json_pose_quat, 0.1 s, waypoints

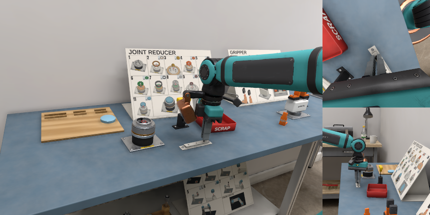R 390 -42 883, 0 0 -100, -92 39 0, 7. Camera -116 491 1258, 77 -52 -37, -53 -84 8
{"arm": {"position": [0.390, -0.042, 0.883], "rotation": [0.001, 0.553, -0.833, -0.002], "gripper": 0.007}}

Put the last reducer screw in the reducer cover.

{"arm": {"position": [0.395, -0.030, 0.904], "rotation": [0.000, 0.550, -0.835, -0.001], "gripper": 0.000}}
